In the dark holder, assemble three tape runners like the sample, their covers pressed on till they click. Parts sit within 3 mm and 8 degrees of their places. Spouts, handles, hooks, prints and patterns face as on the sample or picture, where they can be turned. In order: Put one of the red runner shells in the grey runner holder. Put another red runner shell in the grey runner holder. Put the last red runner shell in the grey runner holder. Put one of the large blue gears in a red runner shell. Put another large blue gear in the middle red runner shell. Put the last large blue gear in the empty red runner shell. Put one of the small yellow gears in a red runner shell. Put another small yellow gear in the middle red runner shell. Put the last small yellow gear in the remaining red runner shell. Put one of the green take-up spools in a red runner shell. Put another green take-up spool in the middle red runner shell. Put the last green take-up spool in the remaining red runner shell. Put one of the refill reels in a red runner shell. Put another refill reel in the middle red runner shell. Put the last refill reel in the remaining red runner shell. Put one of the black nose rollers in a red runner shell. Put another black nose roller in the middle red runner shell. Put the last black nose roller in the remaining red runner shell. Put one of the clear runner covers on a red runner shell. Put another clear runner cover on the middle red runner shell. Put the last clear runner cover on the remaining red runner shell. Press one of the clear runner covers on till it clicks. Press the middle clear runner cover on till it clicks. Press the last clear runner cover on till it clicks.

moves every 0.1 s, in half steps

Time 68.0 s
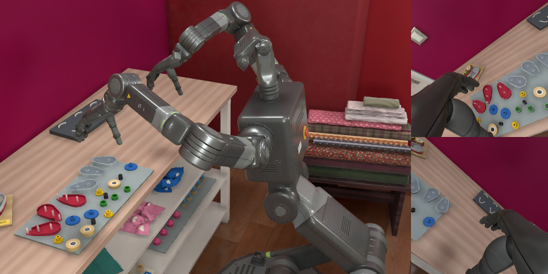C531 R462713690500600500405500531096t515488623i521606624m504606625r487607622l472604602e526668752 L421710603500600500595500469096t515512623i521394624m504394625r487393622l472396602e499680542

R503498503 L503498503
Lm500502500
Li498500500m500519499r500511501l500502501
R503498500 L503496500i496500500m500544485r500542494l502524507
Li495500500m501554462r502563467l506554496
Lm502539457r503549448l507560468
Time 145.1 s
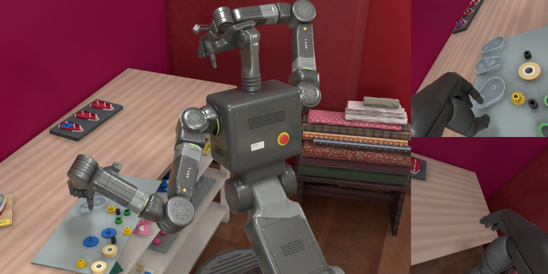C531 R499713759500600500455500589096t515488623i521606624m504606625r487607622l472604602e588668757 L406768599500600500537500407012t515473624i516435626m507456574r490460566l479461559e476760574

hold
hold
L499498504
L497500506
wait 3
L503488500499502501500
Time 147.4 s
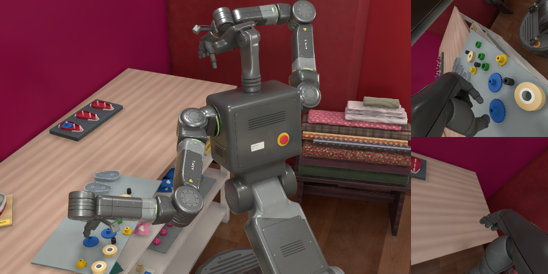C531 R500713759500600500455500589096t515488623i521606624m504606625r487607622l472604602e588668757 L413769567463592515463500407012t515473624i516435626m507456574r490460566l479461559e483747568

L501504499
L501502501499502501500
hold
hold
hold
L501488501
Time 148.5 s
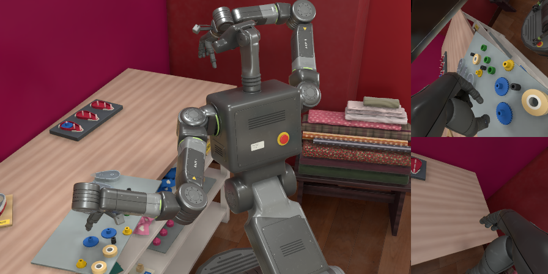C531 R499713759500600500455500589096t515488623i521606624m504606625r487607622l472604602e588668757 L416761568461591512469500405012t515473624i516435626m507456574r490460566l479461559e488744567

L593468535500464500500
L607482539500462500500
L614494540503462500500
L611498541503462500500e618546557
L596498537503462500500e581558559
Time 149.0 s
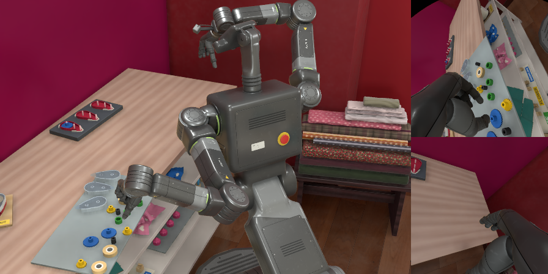C531 R500712759500600500455500589096t515488623i521606624m504606625r487607622l472604602e588667757 L443757576459591499502500400012t515473624i516435626m507456574r490460566l479461559e519751576

L577500531501466499500e548562554
L549502520501474499500e523552540
L525500511500484500500e508534524
L507498504
L501498501
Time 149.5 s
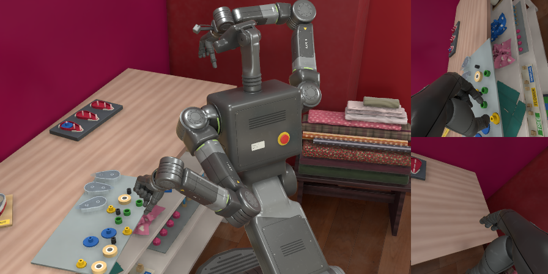C531 R500713759500600500455500589096t515488623i521606624m504606625r487607622l472604602e588667757 L454757580460591491521500402012t515473624i516435626m507456574r490460566l479461559e526761584

hold
hold
B500500502
B500501507
B500501515
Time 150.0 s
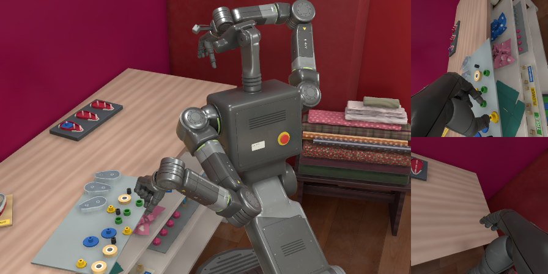C531 R498713758500600500453500588096t515488623i521606624m504606625r487607622l472604602e587667757 L455757578460591491522500402012t515473624i516435626m507456574r490460566l479461559e526761584

B500502524
B499503532
B499504539
B499504547
B500504554
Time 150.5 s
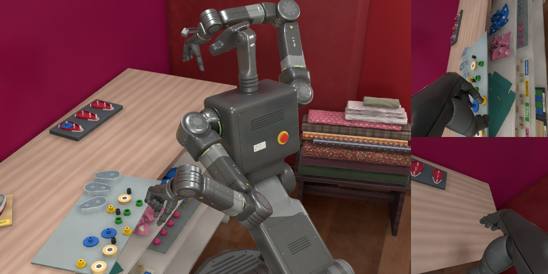C531 R483713749500600500441500581096t515488623i521606624m504606625r487607622l472604602e573667761 L466757565462591485536500407012t515473624i516435626m507456574r490460566l479461559e534761581

B500504559
B499505564
B499506571
B499506575
B499506578
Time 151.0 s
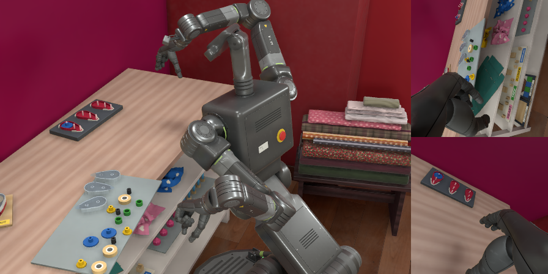C531 R460713729500600500423500563096t515488623i521606624m504606625r487607622l472604602e545667763 L490757547467591476558500419012t515473624i516435626m507456574r490460566l479461559e552761580

B498507581
B498507583
B499507583
B499507584
B499507585
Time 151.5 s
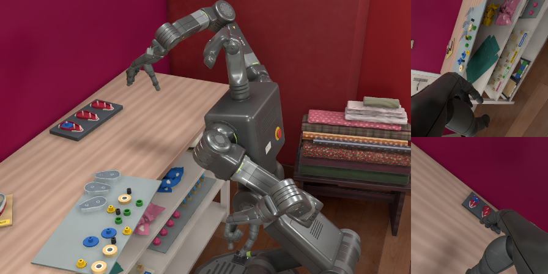C531 R440713697500600500407500537096t515488623i521606624m504606625r487607622l472604602e510667756 L524757533476591467580500441012t515473624i516435626m507456574r490460566l479461559e573761583

B499506582
B499506579
B498506577
B498506574
B499506570
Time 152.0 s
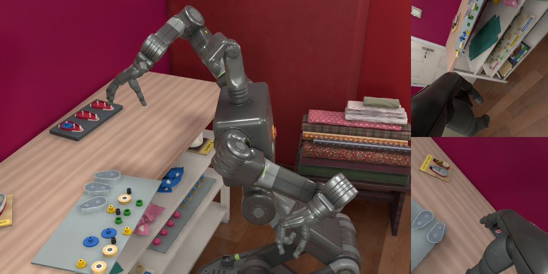C531 R431713664500600500400500508096t515488623i521606624m504606625r487607622l472604602e481667740 L559757531486591462594500466012t515473624i516435626m507456574r490460566l479461559e591761593

B500505564
B500505558
B499504552
B499504545
B499503538
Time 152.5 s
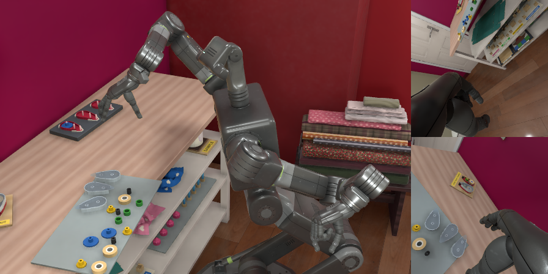C531 R430713640500600500401500489096t515488623i521606624m504606625r487607622l472604602e464667723 L582757535494591460599500485012t515473624i516435626m507456574r490460566l479461559e602761603

B500503531
B500502522
B500501515
hold
hold
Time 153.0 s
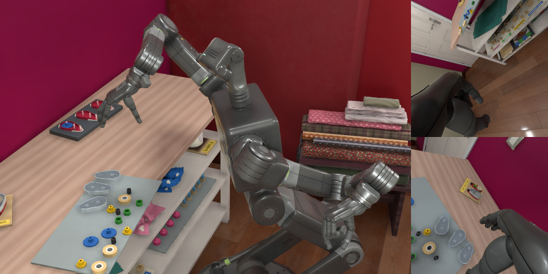C531 R431713633500600500402500483096t515488623i521606624m504606625r487607622l472604602e458667717 L589757537496591459600500491012t515473624i516435626m507456574r490460566l479461559e605761607

hold
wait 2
Rm500499500
Ri498500500m500488501r500494501l500499500
Ri496500500m500457488r500467498l502482507
Ri495500500m502443464r502439474l505451500
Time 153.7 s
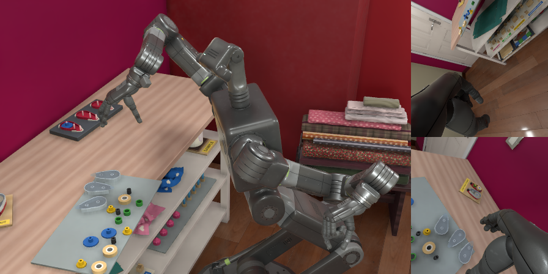C531 R431713633500600500402500483093t515488623i519605624m504587624r487594623l472599605e459667717 L589757537496591459600500491012t515473624i516435626m507456574r490460566l479461559e605761607

Rm502458455r502446453l507438474
Ri498500500m502482467r504472453l505458452
Rl503486463
Rm500498493l500502483
Rm500500496l500501496
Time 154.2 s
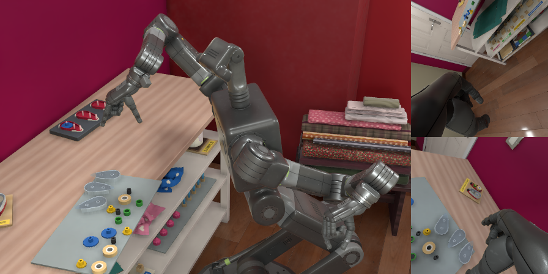C531 R431713633500600500402500483071t515488623i515605624m506543577r490539570l478539563e459667717 L589757537496591459600500491012t515473624i516435626m507456574r490460566l479461559e605761607

Rm500500497r500500498l500501497
R501504496498500496500r500501496l501500498
R508510488497498492500r500501497
R516520479492498485500e494504495
R524526470487498478500e494504495
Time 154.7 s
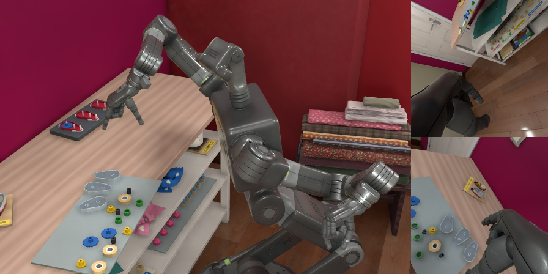C531 R433715630505600498402505482072t515488623i515606624m506543574r490540566l479539560e458668716 L589757537496591459600500491012t515473624i516435626m507456574r490460566l479461559e605761607

R535532461483498471500e490508491
R544536454481498464500e485512487
R554536446478498456500e482516484
R563534438473500449500e479520481
R571528432470504444500e477522477
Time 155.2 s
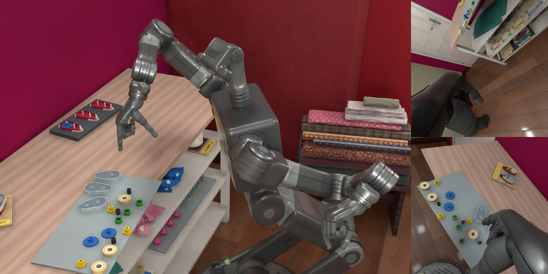C531 R447723617537591481408533477072t515488623i515606624m506543574r490540566l479539560e454671712 L589757537496591459600500491012t515473624i516435626m507456574r490460566l479461559e605761607

R575518428470510438500e476524476
R578506422469516429500e473528473
R575494419467522422500e473532470
R568484416467526417500e472536472
R553472414471534412500e471540469
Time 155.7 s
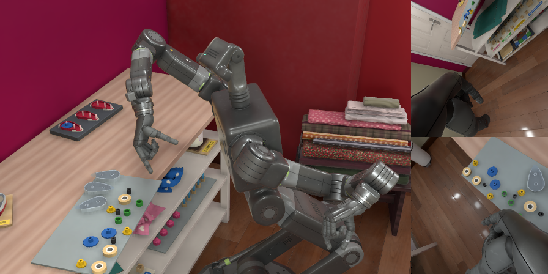C531 R468723596575545452439575474072t515488623i515606624m506543574r490540566l479539560e447678705 L589757537496591459600500491012t515473624i516435626m507456574r490460566l479461559e605761607

R536462412474540407500e471544469
R512460414479546403500e473546470
R488464414483554399500e474550463
R460466413487562397500e477548466
R428462409490568397500e483542456
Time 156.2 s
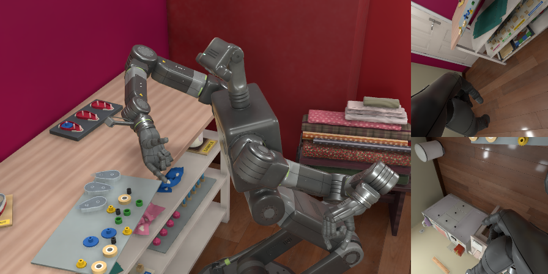C531 R469711572554474420502596470072t515488623i515606624m506543574r490540566l479539560e441690696 L589757537496591459600500491012t515473624i516435626m507456574r490460566l479461559e605761607

R402454409492574398500
R385460416493578400500
R379480432497578398500
R381510450500578398500e500530443
R391538469504576399500e501532445
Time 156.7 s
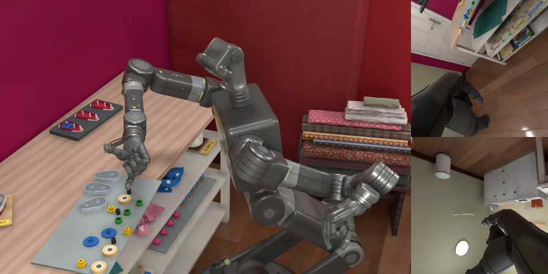C531 R439704552462462416551567447072t515488623i515606624m506543574r490540566l479539560e439697683 L589757537496591459600500491012t515473624i516435626m507456574r490460566l479461559e605761607

R407568484510574399500e504532445
R428588497511572392500e507532444
R451606504509572382500e507540447
R474604509503568379500e509536449
R498596509499564387500e509536457
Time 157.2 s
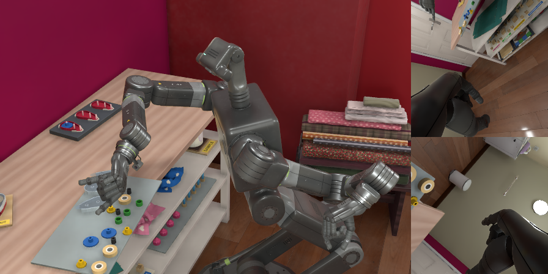C531 R421730552416535458550518415072t515488623i515606624m506543574r490540566l479539560e441706669 L589757537496591459600500491012t515473624i516435626m507456574r490460566l479461559e605761607

R515582511500558398500e509532460
R529574510503556406500e511530467
R535566509505552416500e512524465
R540556506506548425500e512524468
R539546505503544433500e510524474
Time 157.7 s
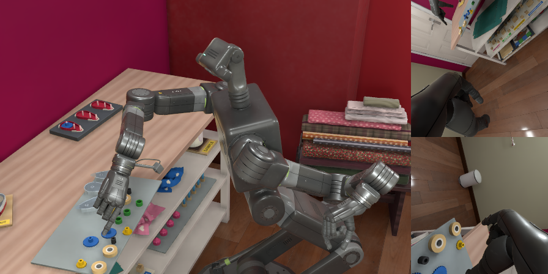C531 R430751555457590492508495400072t515488623i515606624m506543574r490540566l479539560e443713661 L589757537496591459600500491012t515473624i516435626m507456574r490460566l479461559e605761607

R536534502503538443500e509518478
R528526501503532455500
R521520500501526463500
R514514499498520472500
R508510500499516480500
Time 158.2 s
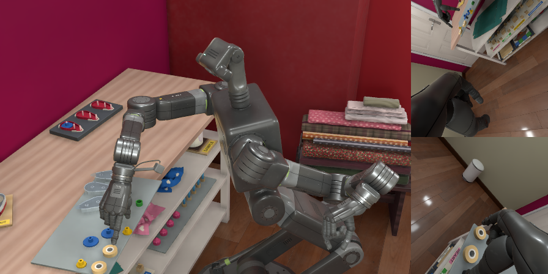C531 R439758556494600500479499402072t515488623i515606624m506543574r490540566l479539560e444718658 L589757537496591459600500491012t515473624i516435626m507456574r490460566l479461559e605761607

R504504498499510489500
R501502499500504494500
R499500501
R497500503
hold
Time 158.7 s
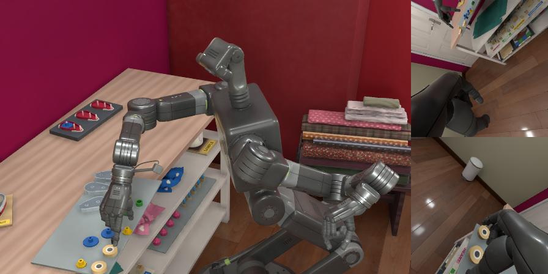C531 R440759555500600500475500403072t515488623i515606624m506543574r490540566l479539560e445719657 L589757537496591459600500491012t515473624i516435626m507456574r490460566l479461559e605761607

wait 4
R497498503
hold
hold
hold
R496512502e500496500
R493526502e499500501
R495544503500502500500e499514501
R496556502e499526501
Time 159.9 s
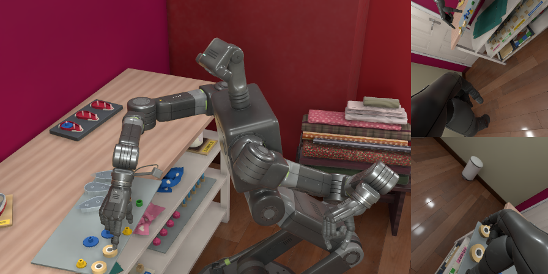C531 R439763556500600500475500403072t515488623i515606624m506543574r490540566l479539560e444719658 L589757537496591459600500491012t515473624i516435626m507456574r490460566l479461559e605761607

R499564501
R497562503
R499550501
R497536503
R496522502
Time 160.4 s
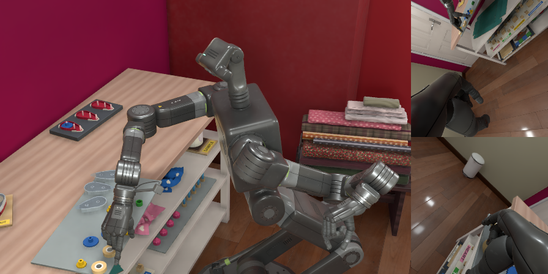C531 R439777556500600500474500403072t515488623i515606624m506543574r490540566l479539560e444727658 L589757537496591459600500491012t515473624i516435626m507456574r490460566l479461559e605761607

R492512503
R489504503
R488502505
R489500506
R488498511500502500500
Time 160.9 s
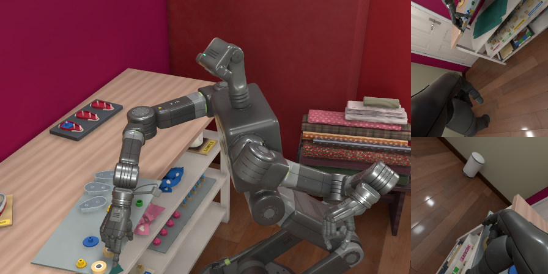C531 R437779556500600500474500403072t516488623i516606624m506543574r490540566l479539560e444728659 L589757537496591459600500491012t515473624i516435626m507456574r490460566l479461559e605761607

R482498517
R477498520500504500500
R474500523501504499500
R474500525500504500500t499499500i499499500
R472500528500506500500
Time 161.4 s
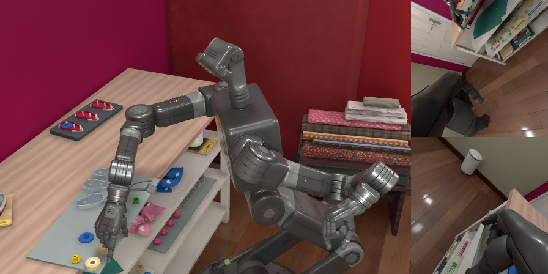C531 R432779561500600500471500404071t516488623i516606624m506543574r490540566l479539560e441728663 L589757537496591459600500491012t515473624i516435626m507456574r490460566l479461559e605761607

R472500528499506499500e489494525
R470500530500506500500
R470498530500506500500
R469498529500506500500
R469498529500506500500
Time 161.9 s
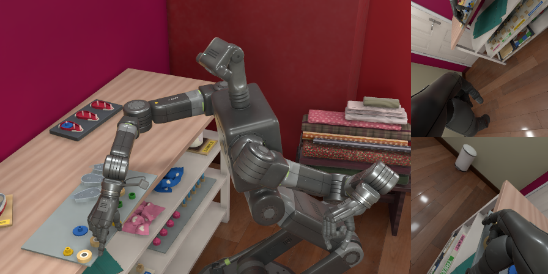C531 R425779568500600500466500406072t515488623i515606623m506543574r490540566l479539560e439727670 L589757537496591459600500491012t515473624i516435626m507456574r490460566l479461559e605761607

R472500528500506500500
R472500528i499498500
R472500528501504499500
R472500526501506499500
R477500523
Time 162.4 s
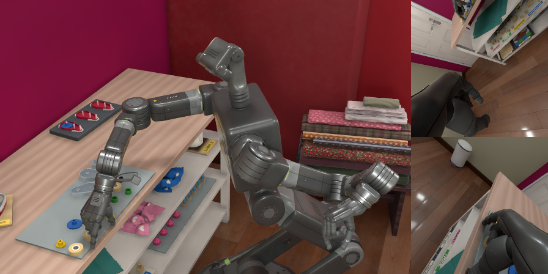C531 R419779575500600500462500407071t515488623i515605623m506543574r490540566l479539560e437728675 L589757537496591459600500491012t515473624i516435626m507456574r490460566l479461559e605761607

R481500518500504500500i500497501
R484500515i500495502
R491498510500502500500i500493502
R496498504i500493502
R501496501i500494502
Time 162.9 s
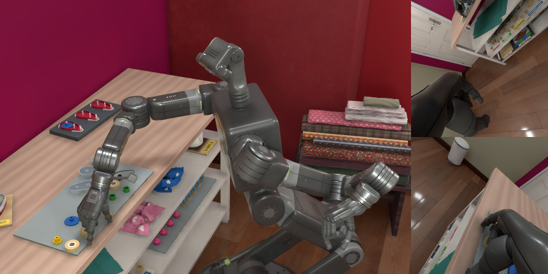C531 R416779577500600500460500408069t515488623i515600625m506543574r490540566l479539560e436728678 L589757537496591459600500491012t515473624i516435626m507456574r490460566l479461559e605761607

R507484498i500495501
R508470497i500501500
R505456497i500508498e500470497
R503452500i500509498
R500466500i500506498
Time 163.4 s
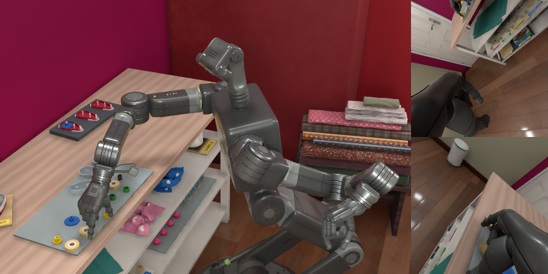C531 R418771577500600500460500408071t515488623i515603624m506543574r490540566l479539560e436723677 L589757537496591459600500491012t515473624i516435626m507456574r490460566l479461559e605761607

R499486501
hold
hold
hold
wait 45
R496490504499502499500t500509502i500496501
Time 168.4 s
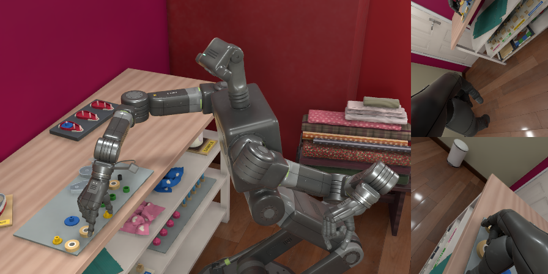C531 R418769577500600500460500408069t515488623i515602625m506543574r490540566l479539560e436722677 L589757537496591459600500491012t515473624i516435626m507456574r490460566l479461559e605761607

R491480513499506499500t500515501i500490500
R480472531500512500500t500515501i500490500
R470474548500516500500t500511500i500493499
R460484566500518500500t500511500i500492499
R453500576500520500500t500512500i500489500e491492564
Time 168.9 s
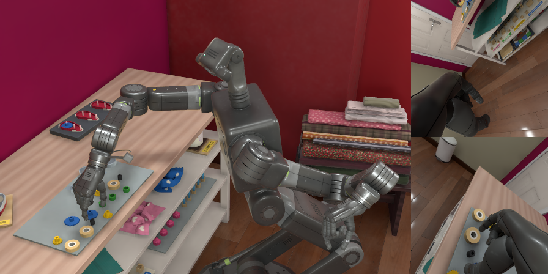C531 R411764588500600500449500414040t515509625i515585625m506543574r490540566l479539560e434719685 L589757537496591459600500491012t515473624i516435626m507456574r490460566l479461559e605761607

R454512572500520500500t500511500i500488500
R462518560500518500500t500510500i500488500
R477518538500514500500t500509500i500488500
R487512521500508500500t500509500i500493500
Rt500504500i499495500
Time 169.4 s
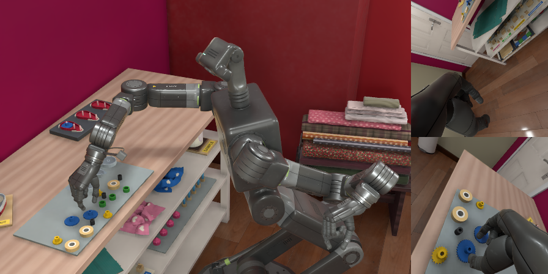C531 R405768598500600499439499421017t515524625i515569626m506543574r490540566l479539560e433720696 L589757537496591459600500491012t515473624i516435626m507456574r490460566l479461559e605761607

R496502504t500504500i499496500
Rt500502499i500496499
Rt501511497i502489497m500500498r500500498l500500498
Rt500502500i500497500m500501500r500500499l500500499
R499504501t500505499i500495499m500500499r500500499l500500499
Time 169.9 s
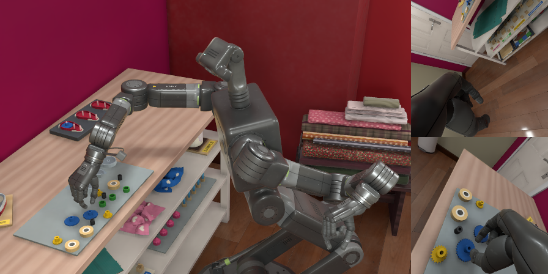C531 R405768599500600500439500421006t515531623i516562625m506544573r490540565l479539559e433720696 L589757537496591459600500491012t515473624i516435626m507456574r490460566l479461559e605761607

R499510501t501507498i501493498m500500497r500500497l500500497
R499518501t500497501i500504501m500500501r500500501l500500501
R499522501501502499500
R499526501r500500502l500500502
R499524501i499503500
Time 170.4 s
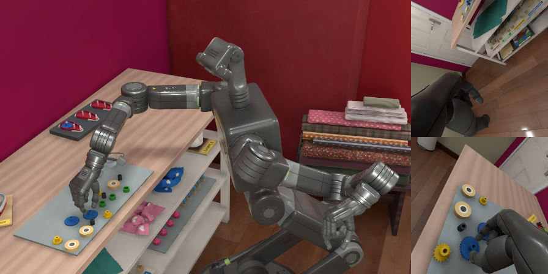C531 R405773599500600501439501421010t515529624i516565626m506544574r490540566l478539559e433723696 L589757537496591459600500491012t515473624i516435626m507456574r490460566l479461559e605761607

R497518500
R499510501
R499506501
hold
hold
Rt500504500i500498500
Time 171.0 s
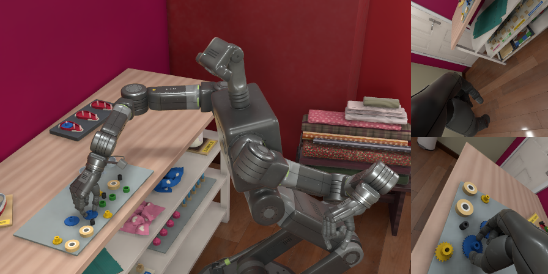C531 R405775599500600500439500421011t515528624i515565625m506544574r490540566l478539559e433724696 L589757537496591459600500491012t515473624i516435626m507456574r490460566l479461559e605761607

Rt500506500i500496500
Rt500506500
Rt500505500i500496500
Rt500505500i501496500
Rt500501500i500499500
